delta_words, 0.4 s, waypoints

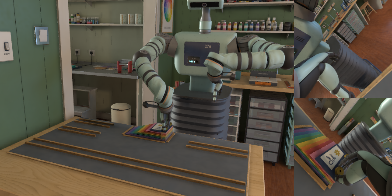R 89 417 1117, -1 100 0, 32 0 95, 18, tips 12 24 104, 20 55 105, 5 55 105. L 321 287 1152, -3 100 4, -38 2 -92, 81, tips 13 25 94, 18 -104 95, 3 -104 96. Base. Camera 1267, 0 24 97, 100 -2 0

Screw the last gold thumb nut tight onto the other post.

R left 1 away 1 cw 40 close 15t502511497i499495499m500497499 L left 1t500500500i500500500m500500500 B500500500
